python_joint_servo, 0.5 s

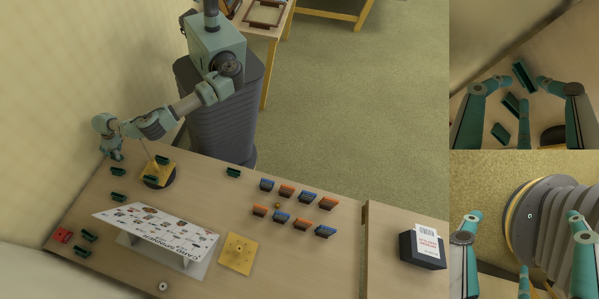R joints -20 37 -57 45 -55 31 37, -78 -314 407, -12 48 -87, 42 82 39, 142, tips 0 -82 147, 71 41 147, -71 41 147. L joints 80 10 -103 61 -122 76 -105, 631 58 794, 19 -2 -98, -74 -66 -13, 46, tips 0 31 147, 27 -15 147, -27 -16 147. Torso joints 362. Base. Camera 388 877 1820, -23 -48 -85, -90 44 -1
right.servo_j([-0.353, 0.642, -0.990, 0.794, -0.959, 0.549, 0.649])
right.gripper.move(0.142)
right.move_thumb(0.000, -0.082, 0.147)
right.move_index(0.071, 0.041, 0.147)
right.move_middle(-0.071, 0.041, 0.147)
left.servo_j([1.388, 0.181, -1.795, 1.064, -2.136, 1.330, -1.836])
left.gripper.move(0.046)
left.move_thumb(0.000, 0.031, 0.147)
left.move_index(0.027, -0.015, 0.147)
left.move_middle(-0.027, -0.016, 0.147)
torso.move(0.362)
base.move(0.000, 0.000, 0.000)

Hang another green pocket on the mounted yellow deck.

right.servo_j([-0.353, 0.647, -0.998, 0.807, -0.961, 0.538, 0.667])
left.servo_j([1.347, 0.166, -1.796, 1.009, -2.134, 1.291, -1.852])
